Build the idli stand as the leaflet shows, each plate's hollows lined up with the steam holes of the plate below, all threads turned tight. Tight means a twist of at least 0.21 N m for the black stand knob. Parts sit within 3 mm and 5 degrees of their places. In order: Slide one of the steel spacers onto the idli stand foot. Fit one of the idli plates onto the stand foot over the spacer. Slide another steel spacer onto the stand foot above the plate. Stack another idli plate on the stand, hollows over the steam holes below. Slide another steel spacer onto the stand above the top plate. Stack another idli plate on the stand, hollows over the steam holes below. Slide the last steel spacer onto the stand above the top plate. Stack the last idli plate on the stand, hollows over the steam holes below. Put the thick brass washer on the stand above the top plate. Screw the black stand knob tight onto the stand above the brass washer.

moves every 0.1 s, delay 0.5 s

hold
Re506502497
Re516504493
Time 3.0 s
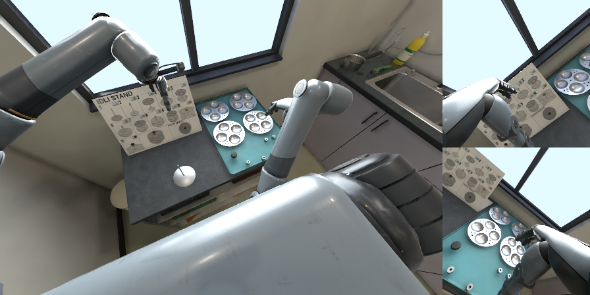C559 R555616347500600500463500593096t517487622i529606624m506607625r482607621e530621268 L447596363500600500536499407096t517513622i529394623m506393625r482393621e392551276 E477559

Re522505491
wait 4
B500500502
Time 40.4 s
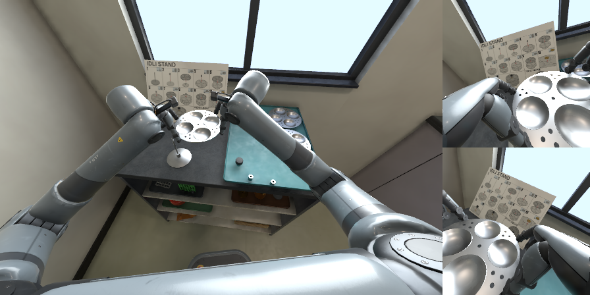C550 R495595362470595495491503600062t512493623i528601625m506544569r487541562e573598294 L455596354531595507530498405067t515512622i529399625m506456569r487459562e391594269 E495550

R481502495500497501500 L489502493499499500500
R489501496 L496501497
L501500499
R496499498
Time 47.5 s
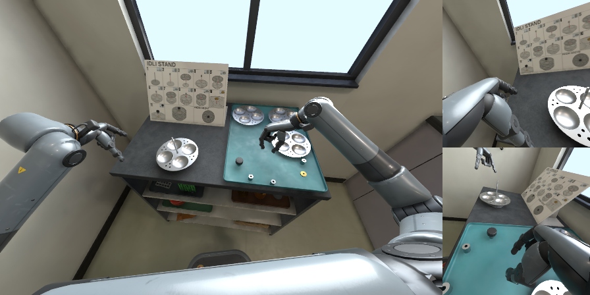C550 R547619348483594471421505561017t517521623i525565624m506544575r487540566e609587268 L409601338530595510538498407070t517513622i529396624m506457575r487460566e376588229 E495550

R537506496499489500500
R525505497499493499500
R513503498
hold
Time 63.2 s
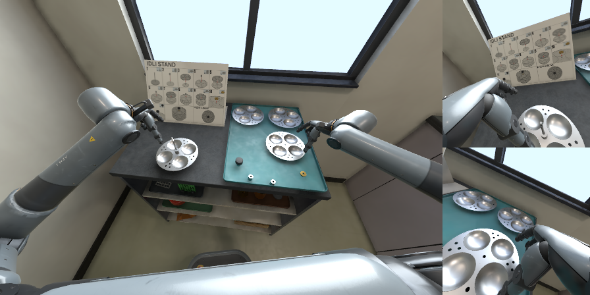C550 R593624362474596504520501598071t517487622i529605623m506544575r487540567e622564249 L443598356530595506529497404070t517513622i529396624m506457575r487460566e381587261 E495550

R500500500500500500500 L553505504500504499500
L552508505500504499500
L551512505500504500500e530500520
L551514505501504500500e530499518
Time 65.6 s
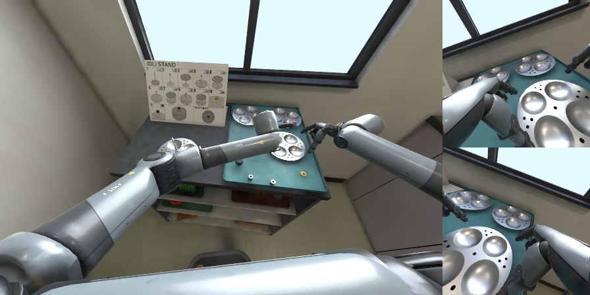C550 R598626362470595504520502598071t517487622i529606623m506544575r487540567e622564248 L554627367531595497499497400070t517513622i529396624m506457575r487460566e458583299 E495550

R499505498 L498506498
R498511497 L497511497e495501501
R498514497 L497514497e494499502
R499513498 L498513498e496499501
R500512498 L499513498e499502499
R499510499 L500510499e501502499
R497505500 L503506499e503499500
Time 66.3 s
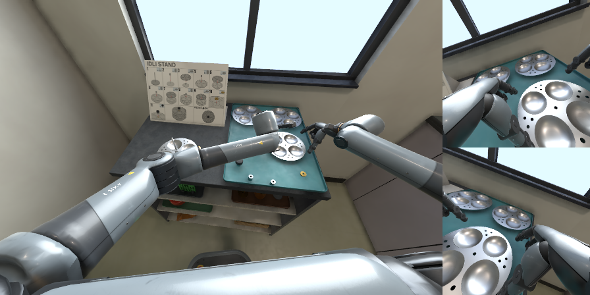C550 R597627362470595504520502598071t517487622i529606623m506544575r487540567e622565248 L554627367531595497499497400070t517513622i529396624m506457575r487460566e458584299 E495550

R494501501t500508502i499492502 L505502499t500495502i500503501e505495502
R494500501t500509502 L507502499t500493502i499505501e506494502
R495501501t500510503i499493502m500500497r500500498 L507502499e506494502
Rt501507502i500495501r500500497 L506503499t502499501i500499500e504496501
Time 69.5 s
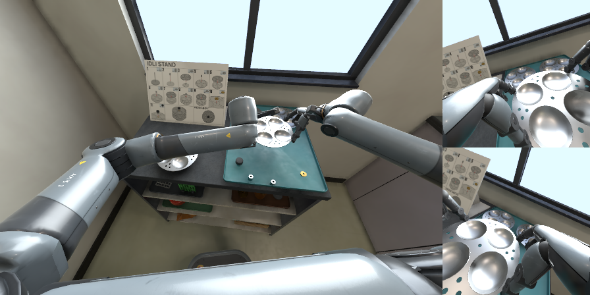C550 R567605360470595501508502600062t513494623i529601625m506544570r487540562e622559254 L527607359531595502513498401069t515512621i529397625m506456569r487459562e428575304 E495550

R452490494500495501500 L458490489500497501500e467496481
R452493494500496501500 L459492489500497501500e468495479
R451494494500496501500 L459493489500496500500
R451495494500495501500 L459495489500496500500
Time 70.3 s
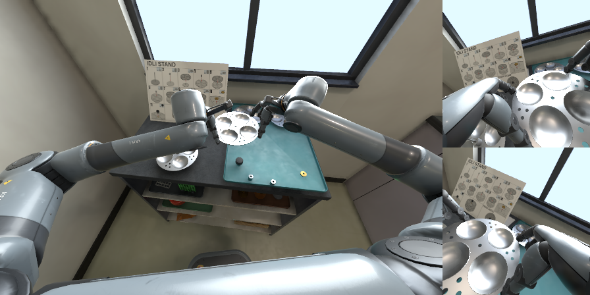C550 R530596358470595497496502600062t513494623i529601625m506544570r487540562e613570275 L490597352530595505524498403068t515512622i529397625m506456569r487459562e398573292 E495550

R451501494500495501500 L460500489500497501500
R452501494500495500500 L461500490500497500500
R454501494500496500500 L462501490500497500500
R457502494500496501500e470501517 L466501491500498500500
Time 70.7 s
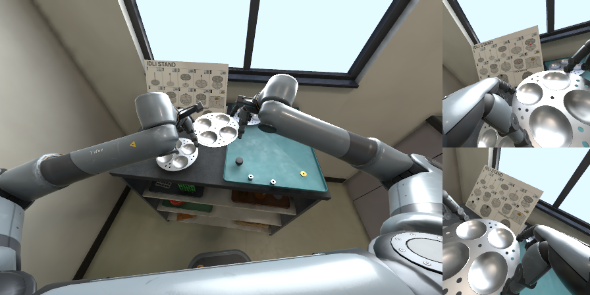C550 R510595356470595495490502599062t513494623i529601625m506544570r487540562e602575288 L471596348530595507530498405068t515512622i529397624m506456569r487459562e384571278 E495550

R461502494500497501500e473500514 L470501492500498500500
R465502495500497501500e473500512 L473502493500498500500
R467503495500497501500 L475503493500498500500
R472503495500497501500 L481502494
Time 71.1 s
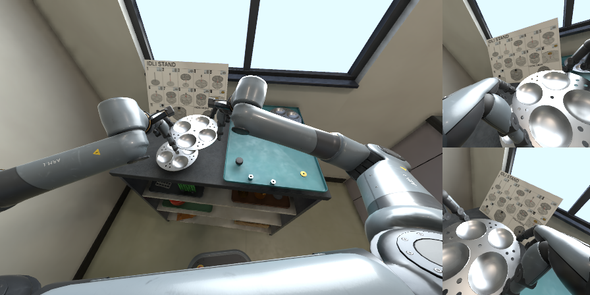C550 R491596355471595493484502599062t513494623i529601625m506544570r487540562e589578299 L452597344530595509536498407068t516512622i529397624m506456569r487459562e373563262 E495550

R479502496 L487501496
R488500497 L496499498501500500500
R494499498
L504498500
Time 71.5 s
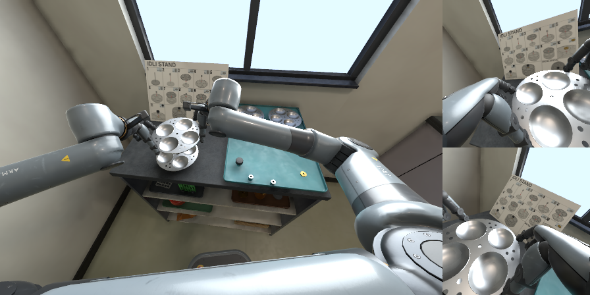C550 R477597354471595492481502598062t512494623i529601625m506544570r487540562e578579305 L438598342529595510540497408068t516511622i529396624m506456569r487459562e368553248 E495550

hold
hold
R499500501499500500500 L505499504499502500500
R501500504498500500500 L507499508
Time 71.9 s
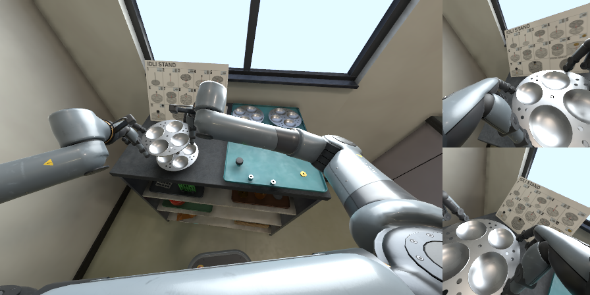C550 R468598353471595491478502597062t512494623i529601625m506544570r487540562e572579308 L429599340529595511542497409068t516511622i529396624m506456569r487459562e368544241 E495550

R502502507498501501500 L508500511499502500500
R502505506498501501500 L508503510499502500500
R500508502 L506506506499502499500
R498508499 L505507501
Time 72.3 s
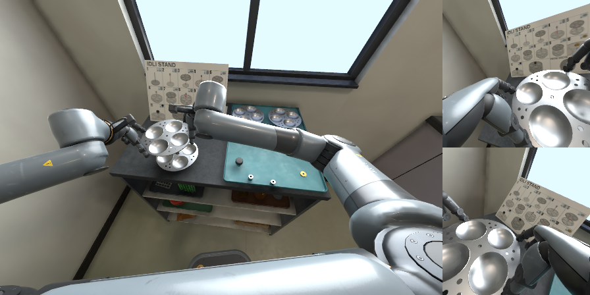C550 R468598353471595491478502597062t512494623i529601625m506544570r487540562e571579308 L429599340529595511543498410068t516511622i529396624m506456569r487459562e368544241 E495550

R497505498 L504505499
L504501500501501500500
R497500498
hold
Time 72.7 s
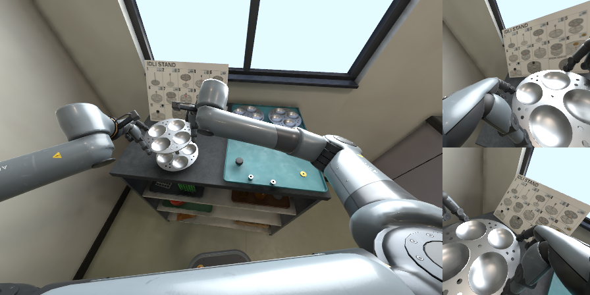C550 R469599356471595489479505598062t512494623i529601625m506544570r487540562e572579307 L431600343529595508541495409068t516511622i529396624m506456569r487459562e368551246 E495550

hold
hold
R498502498 L504501499
R498504498 L505503500
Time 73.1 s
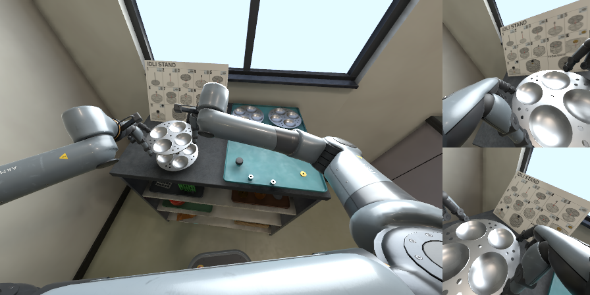C550 R470601356471595489479505598062t512494623i529601625m506544570r487540562e572580307 L431603344529595507540495409068t516511622i529396624m506456569r487459562e368553247 E495550

R498505498 L505504500
R498505498 L504503500
R497504498 L504503500
R497504498 L504503500
R497504498 L504503500t502497501
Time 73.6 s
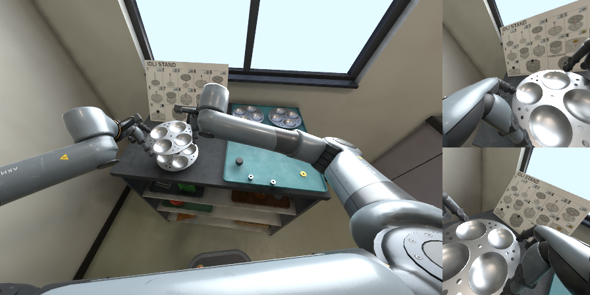C550 R470602356471595489480505598062t512494623i529600625m506544570r487540562e572580307 L431603344529595507540495409068t516511622i529396624m506456569r487459562e368553247 E495550

R497505498 L504504500
hold
hold
hold
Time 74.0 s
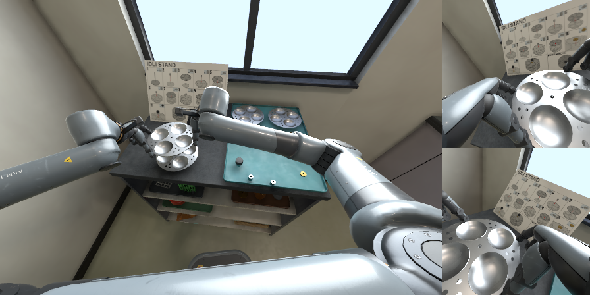C550 R470604356471595489480505598062t512494623i529600625m506544570r487540562e572581306 L431605344529595507540495409068t516511622i529396624m506456569r487459562e368554247 E495550

hold
hold
R498507499 L504506501
R498512500 L504510501
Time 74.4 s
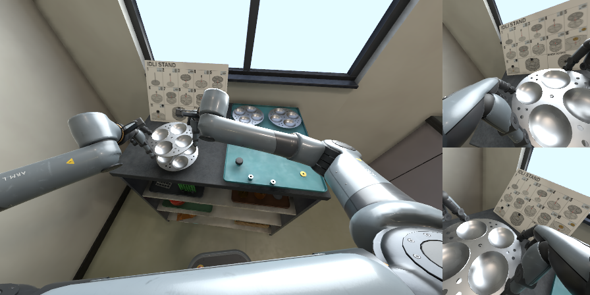C550 R470605356470595489479504598062t512494623i528600625m506544570r487540562e572582306 L431606344529595508540495409069t515511621i529396624m506456569r487459562e368555247 E495550

R498512500 L503510501
R498509500 L503508501
R498506499m500500499r500501499 L503505501t503498502
R498504498 L503502500
L503500499
R499501499
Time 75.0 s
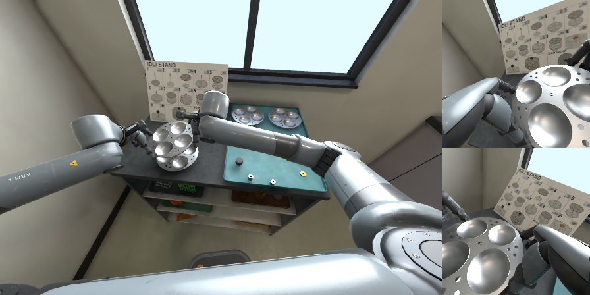C550 R470608357470595489479505598059t513495624i528597625m506544570r487540562e573583306 L432609344529595508540495409068t515511622i529396624m506456569r487459562e368557247 E495550

L503499500
R498501499
hold
hold
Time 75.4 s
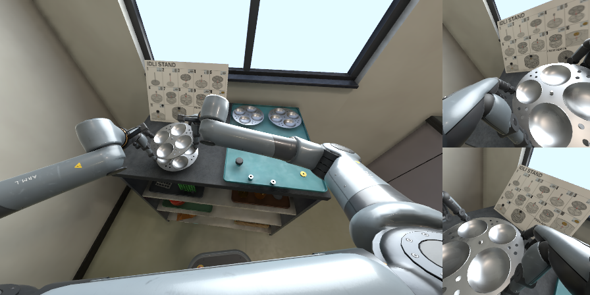C550 R470610356470595489479505598058t513496624i528597626m506544569r487541561e573584305 L432611344529595507540495409067t515510622i529396624m506456569r487459562e368559247 E495550

hold
R499507499499500502500 L504502500499500502500
R499515499498500504500 L504506500498500504500
R499523499497500507500e507511491 L504510501497501507500
R499528500496500508500 L504512501496501509500
R500528500496501508500 L505512501497501508500
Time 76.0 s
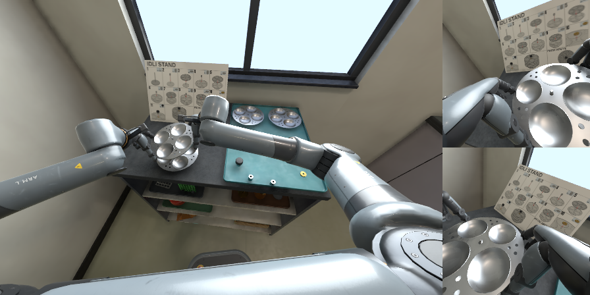C550 R470610356470595489479505598058t514496624i528597626m506544569r487541561e573584305 L432611344529595507540495409067t515510623i529396624m506456569r487459562e368559247 E495550

R499524499497501507500 L504511501497500507500
R499517499498500505500 L504510501
R499512499 L504508501499501502500t502499500i499503501
R500506499t503500500i500501500m500500501r500500501 L502504499t501500500i500501500
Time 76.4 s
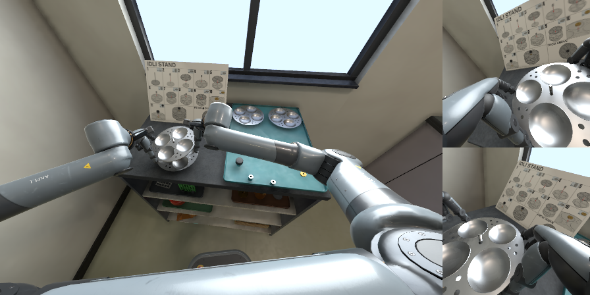C550 R470615356464592486478506597058t514496624i528597626m506544569r487541561e575587302 L432614344523597505541495409067t515510623i529396624m506456569r487459562e369562250 E495550

R501503500t503495499i501505499m500500504r500499504 L500501499i500499500
R503500501t503492498i501508498m500500506r500499505 L498499499t500501500
R506500502t502492498i501507498 L496499498i500498499
R508500502r500500502 L494499497t500503499i500498499m500500501r500500501
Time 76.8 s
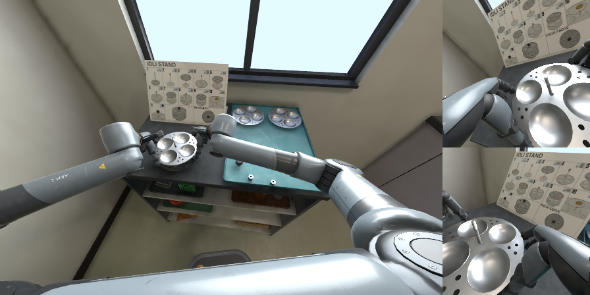C550 R470626356455588482477508597058t514496624i528597626m506544569r487541561e577592298 L432620344513599500541495409068t515511622i529396624m506456569r487459562e371567255 E495550

R508500502i500501500 L493500497t501502499m500500504r500501503
L495500498t501501500i500499500m500500505r500501504
R502500501 Li500501501
Lt501500500m500500502r500500502
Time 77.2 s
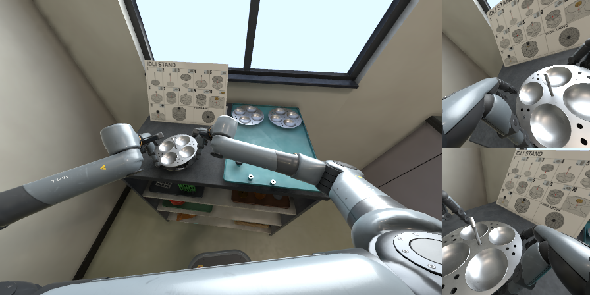C550 R470627357455588482477508597066t517490623i529603624m506544574r487540565e577593297 L431621344513599500540495409069t515511622i529395624m506456569r487459562e371567255 E495550

hold
Lm500500501r500500501
hold
hold
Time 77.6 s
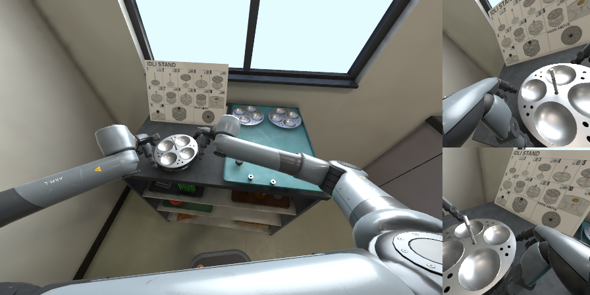C550 R473627357455588482477508597071t517487622i529606624m506544575r487540567e579593296 L429621343513599500540495409072t516513622i529393623m506457573r487460565e370565253 E495550

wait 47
R500498500502500498500 L499502500502500497500
R499495500503500495500 L499504501504500495500
R498492500505500492500 L498505501505500492500e497494488
R498491500506500491500 L498507501506500491500e496492486
R498492500505500492500 L498506501505500492500e497496487
R498494500504500493500 L499505500504500493500
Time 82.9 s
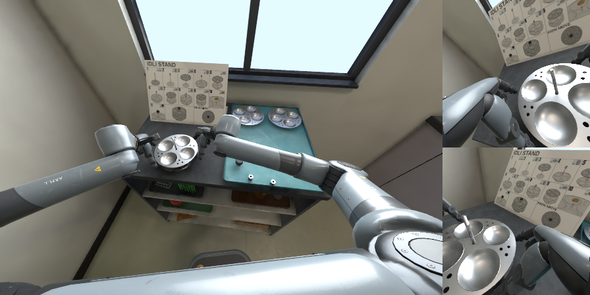C550 R473627357455588482478508597071t517487622i529605624m506544575r487540567e579592296 L429621343513599500540495409071t517513622i529394624m506457575r487460567e370565252 E495550

R497496500 L502502501
R495499499 L505501502
R495500498 L506500503
R495500498 L505500502
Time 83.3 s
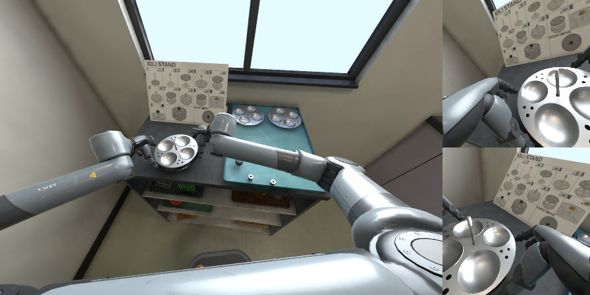C550 R473625358463592487478505597071t517487622i529605624m506544575r487540567e577590299 L428622344521598505540496409071t517513622i529395624m506457575r487460567e369563248 E495550

R496500498 L503500501
L502500500
R499500499t500501500
R499500500
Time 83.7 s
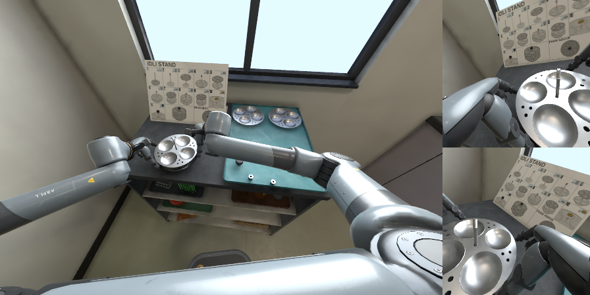C550 R472623358470595491478502598071t517487622i529605624m506544575r487540567e574589301 L429624344529595510540497408071t517513622i529395624m506457575r487460567e369564246 E495550

R499500501500499500500 L501500500500499500500
R499500502500498500500t502501501 L501500499500497500500
R499500502500497500500 L501500498500497500500
R499500502500497500500 L501500498500497500500t501499500
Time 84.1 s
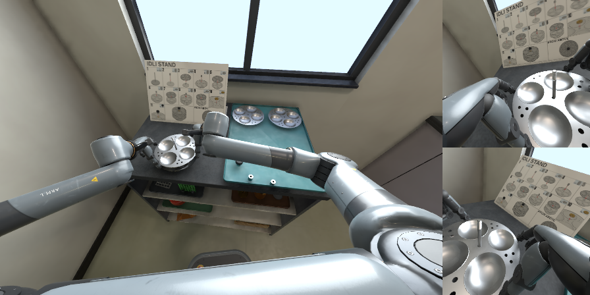C550 R470623357470595491478502598072t516486622i529605624m506544575r487540567e573589301 L431624345529595510540497408071t517513622i529395624m506457575r487460567e369566247 E495550

R499500502500497500500 L501500498500497500500t502499500
R499500502500497500500 L501500498500497500500
L501500498500498500500
Rt502502500 Lt502499500
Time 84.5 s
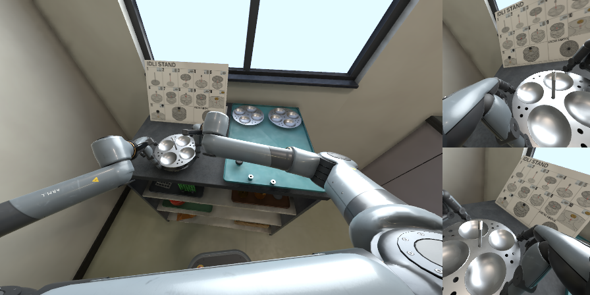C550 R470623357470595491477502597071t516486621i529605624m506544575r487540567e573589301 L431624345529595510542497409071t516513621i529395624m506457575r487460567e369566247 E495550

R501500501 L499500500t502498500
R502500501 L498500499t502498500
R504500502t502501500 L496500498t502497501
R505500502t502501501 L495500498t501497501
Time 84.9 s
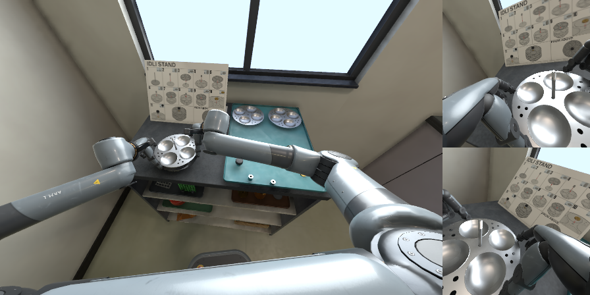C550 R469623358471595489472502596071t516487622i529605624m506544575r487540567e573588302 L431624344528595512545498411070t517512621i529395624m506457575r487460567e369567247 E495550

R506500503t500500501 L494500498t499501501
R506500503t499499500 L495500497t498503500
L497500498
R502500500t499499500
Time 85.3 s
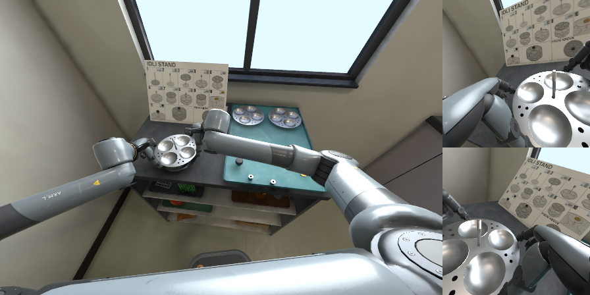C550 R470623359471595489471502596070t517488621i529605624m506544575r487540567e573588302 L431624344528595512546498411069t518511621i529395624m506457575r487460567e369567246 E495550

Lt500501500
hold
hold
hold
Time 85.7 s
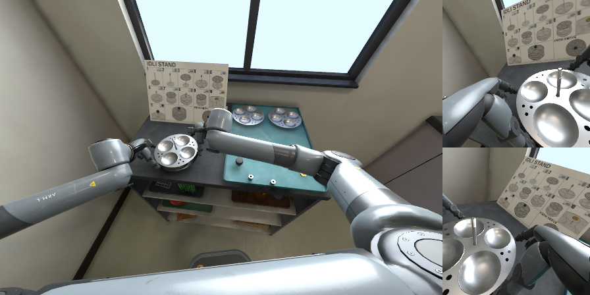C550 R472623360471595489472502596070t518488622i529605624m506544575r487540567e575588301 L429624343528595512546497411068t518511622i529395624m506457575r487460567e369565245 E495550

R503491501e503493503 L498493499
R507483500500499500500t500505502i500497501e508489503 L495485498
R518483494501495499500t499511502i499492501 L490478496
R528489486502490498500t499513501i499489501 L486474494
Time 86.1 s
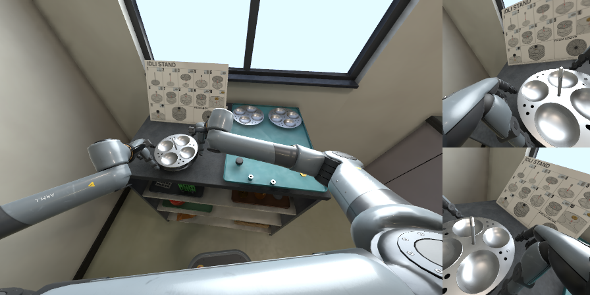C550 R473623360471595489472502596071t517487622i529605624m506544575r487540567e575588301 L429624342528595512546497411071t517513622i529395624m506457575r487460567e369564244 E495550

R536497479502485498500t500512500i499488500 L480472492
R540503475502482498500t500510500i499489500 L476472491
R542507473502481497500t500512500i499488500 L475474491
R542507472502481497500t500514500i499488500 L477476492
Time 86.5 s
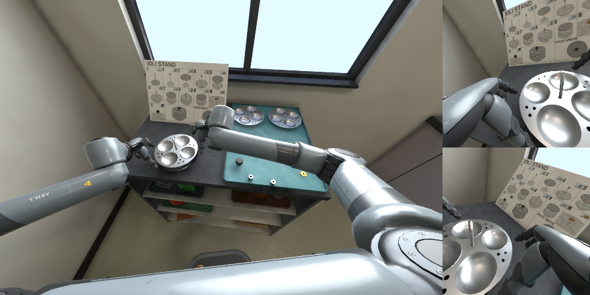C550 R474619360471595489471502596069t517488622i529605624m506544575r487540567e577585302 L427621342528595512546497411071t517513622i529395624m506457575r487460567e368561243 E495550

R541507472502480497500t500512500i499489500 L481481494
R541507473502480497500t500509500i499488500 L486487496499500500500
R541507473502481497500t500507500i500495500e531465472 L492493498
R541507473502481497500t500501500i500495500 Le501498498
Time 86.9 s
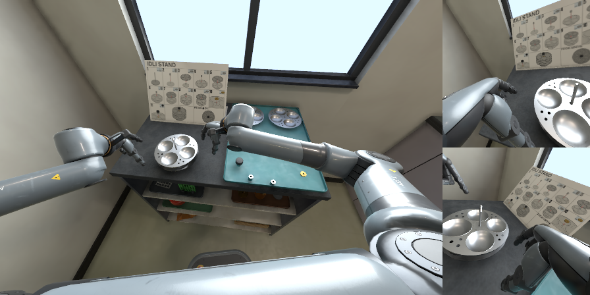C550 R488618352476596487453500588046t517504624i527589625m506544575r487540567e592581295 L418610339528595512547498412071t517513622i529395624m506457575r487460567e368540237 E495550

R540507473502481497500t500504499i499491498m500500499r500500499
R538507475502483498500t500501500i500497500m500501500r500500501
R530506480501487498500t500505499i500496499m500500499r500500499
R521503487501490498500t501512498i499491498m500500497r500500498
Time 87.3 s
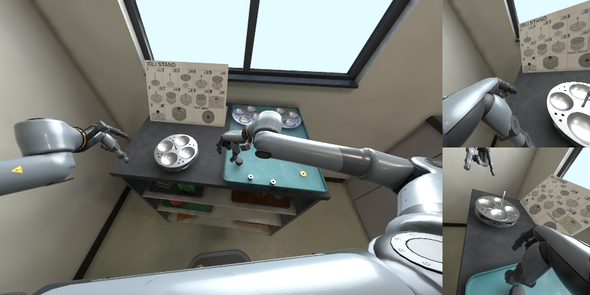C550 R506621339484598486430499571024t517519624i526574625m506544575r487540567e608572282 L410601337528595512546498411071t517513622i529395624m506457575r487460567e377516233 E495550

R510502494t499500500i500502500m500500501r500500501
R503501498t500496501r500500501
Rm500500502
Ri500503501
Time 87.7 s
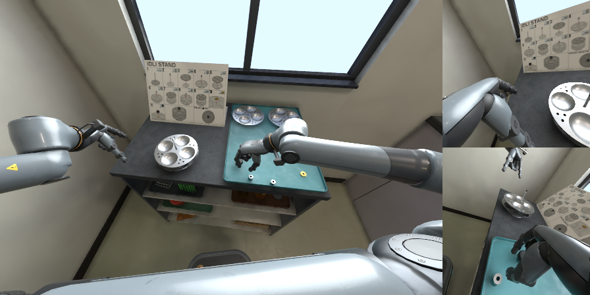C550 R523624328492599487414499550016t517523623i525566624m506544574r487540566e618556270 L409601337529595512546497412071t517513622i529395624m506457575r487460567e377516232 E495550

hold
hold
R497504498t500501500i500499500
R494509497
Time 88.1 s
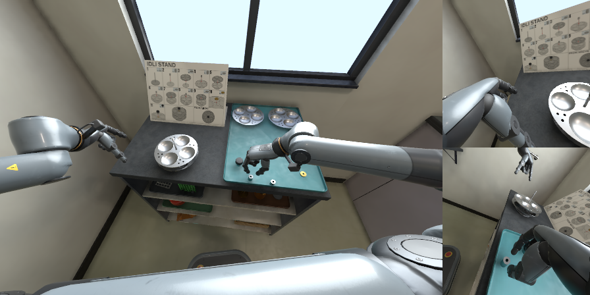C550 R528625324495599488410500543013t517526623i525566624m506544575r487540567e619551266 L409601337528595512547497412071t517513622i529395624m506457575r487460567e377516232 E495550

R495512497
R498512499t500504500i500497500
R499512500t500505500i500495500
R500510500t500505500i500495500
R500506500t500505500i500494500
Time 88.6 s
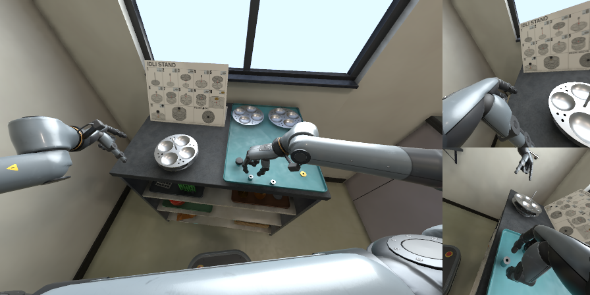C550 R528625324495599488410500543017t517523624i526569625m506544575r487540567e619552266 L409601337528595512547497412071t517513622i529395624m506457575r487460567e377516232 E495550

Rt500502499i500497499
Rt500505498i500494498m500500498r500500498
Rt500505499m500500497r500500497
Rm500500497r500500497
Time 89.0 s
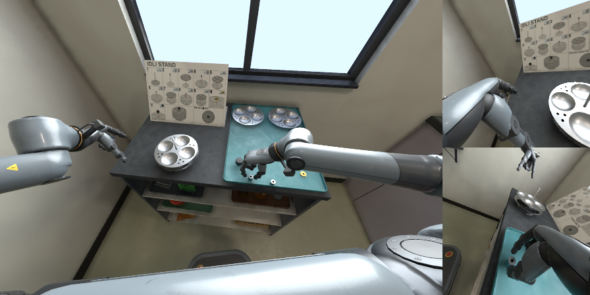C550 R526630323495599487410501543011t517527624i525566625m506544575r487540567e619556267 L409601337528595512547497412071t517513622i529395624m506457575r487460567e377516232 E495550

Rm500500497r500500497
Rm500500497r500500497
Rm500500497
Rm500500497r500501498
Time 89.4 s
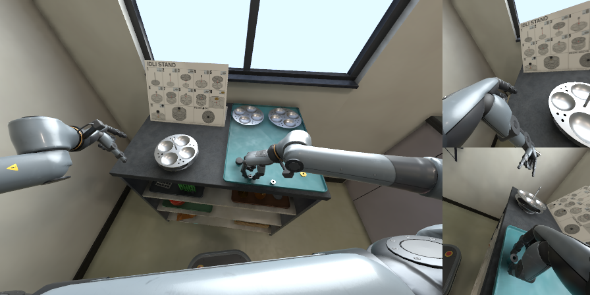C550 R526632323495599487410501543005t517531623i525561624m506544575r487540566e619557267 L409601337528595512547497412071t517513622i529395624m506457575r487460567e377516232 E495550

hold
R500499500
R500492500
R498482500500502500500
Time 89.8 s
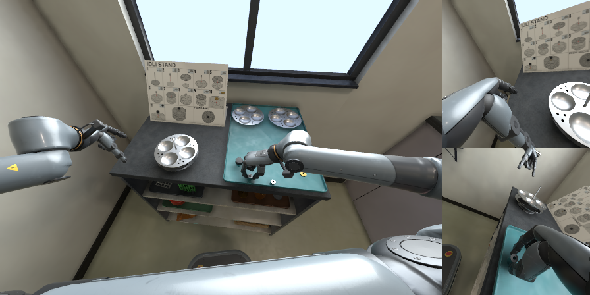C550 R526632323495599487410500543004t516532623i525560624m506544570r487540562e619557267 L409601337528595512547497412071t517513622i529395624m506457575r487460567e377516232 E495550

R493471503499504500500
R485465506499504499500
R474464511500505499500
R465467514500505500500
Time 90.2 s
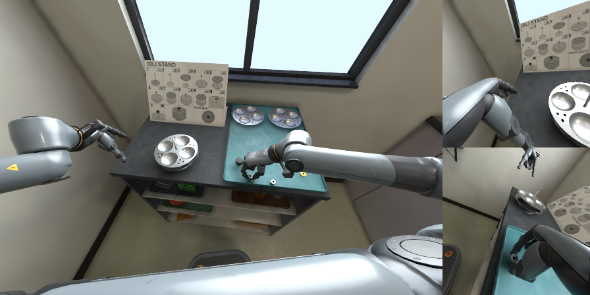C550 R526632323495599487410501543004t516532623i525560624m506544568r487541560e619557267 L409601337528595512547497412071t517513622i529395624m506457575r487460567e377516232 E495550

R460469516500505500500
R459471517500506499500t502504499r500500499
R458472517500506499500
R457473518500505500500e466507540
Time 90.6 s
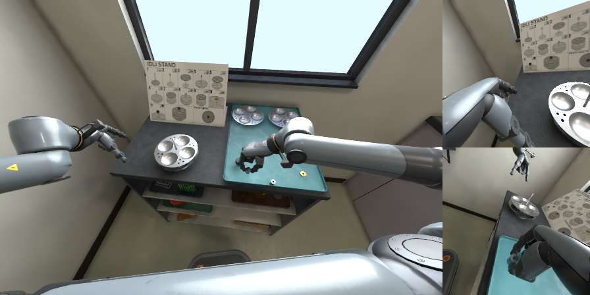C550 R522619325495599487412502547004t516532623i525560624m506544567r487541560e618554269 L409601337528595512547497412071t517513622i529395624m506457575r487460567e377516233 E495550

R456477518500505500500e464502538
R455481519500506500500
R453486519500506500500
R452491519500506500500
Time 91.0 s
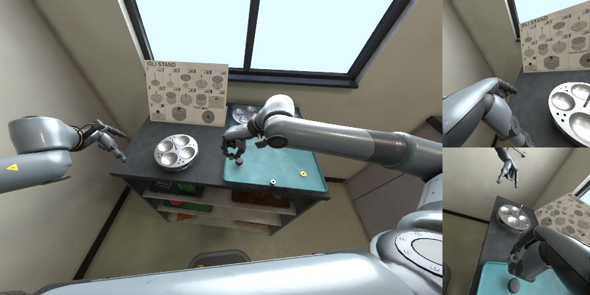C550 R505606332495599487416503555004t517532623i525560624m506544567r487541560e611560283 L409601337528595512547497412071t517513622i529395624m506457575r487460567e377516232 E495550

R451495520501505500500
R451498520501505500500
R454501519500505500500
R459502517500505500500
